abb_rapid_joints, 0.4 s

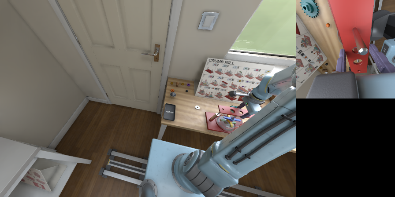R joints 31 21 -5 114 -11 53 38, 421 -249 170, 1 0 -100, -100 -1 -1, 51. Torso joints 462. Base. Camera 12 202 660, 58 14 -80, 23 -97 0
MoveAbsJ [30.6,20.6,-5.1,113.6,-11.4,53.0,38.2], vmax, fine, tool0;
g_MoveTo 51.5;
Set_torso [461.8];
Set_base [0.0,0.0,0.0];

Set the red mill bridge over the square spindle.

MoveAbsJ [30.7,20.8,-5.2,113.9,-11.4,52.5,38.1], vmax, fine, tool0;
g_MoveTo 41.8;
